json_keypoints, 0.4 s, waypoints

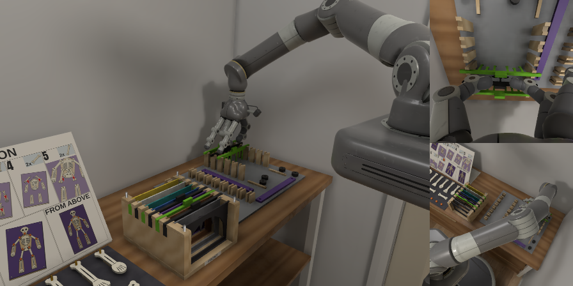R 722 -142 102, 0 0 -100, -16 99 0, 32, tips 0 -29 158, 30 125 157, 0 26 160, -30 125 157. Base. Camera -159 740 559, 70 -62 -35, -65 -76 4
{"arm": {"points": [721.9, -142.3, 222.5, 725.9, -168.0, 102.5, 717.7, -116.8, 102.4], "thumb": [0.0, -29.0, 158.1], "index": [30.3, 124.7, 156.8], "middle": [0.0, 26.2, 160.0], "ring": [-30.3, 124.7, 156.8]}, "base": [0.0, 0.0, 0.000]}

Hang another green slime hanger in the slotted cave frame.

{"arm": {"points": [721.8, -143.2, 196.6, 725.8, -168.6, 76.6, 717.7, -117.8, 76.6], "thumb": [0.0, -28.2, 157.3], "index": [30.3, 124.6, 156.9], "middle": [0.0, 26.3, 159.9], "ring": [-30.3, 124.6, 156.9]}, "base": [-0.1, 0.0, 0.000]}
